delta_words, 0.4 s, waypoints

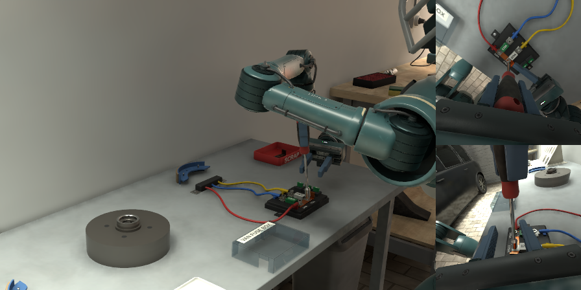R 268 545 1453, -46 29 -84, -88 -1 48, 42. L 239 455 1445, 13 99 -2, 15 0 99, 34. Base. Camera 652, 1 31 95, 100 -2 0

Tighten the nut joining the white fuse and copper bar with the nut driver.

R left 9 down 5 near 15 tipaway 0 close 18 L right 22 up 1 near 4 tipaway 1 cw 1 tipleft 7 close 34 B500500500
